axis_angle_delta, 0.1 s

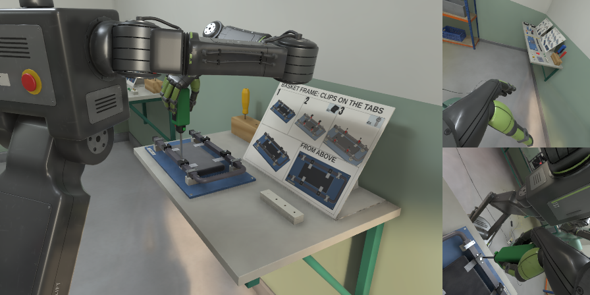R 295 -165 223, 12 28 -95, -92 40 0, 35, tips 24 21 124, 20 72 126, 4 70 126, -13 67 120, -27 67 109. L 333 481 368, 57 -50 -65, -45 -85 27, 96, tips 15 12 123, 21 -106 124, 4 -106 125, -13 -107 122, -28 -104 102. Base. Camera -515 -598 467, 87 33 -37, 36 -93 0

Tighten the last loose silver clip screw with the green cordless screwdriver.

right position: 0.0 0.0 0.1; rotation: 0.01 0.10 0.99 0.5; gripper: 2.0; thumb: -0.5 3.0 -0.9; index: 0.0 -2.1 -0.6; middle: 0.1 -0.8 -0.3; ring: 0.1 -0.3 -0.1; little: 0.0 0.0 0.0
left position: 0.0 0.0 0.0
base: 0.0 0.0 0.0
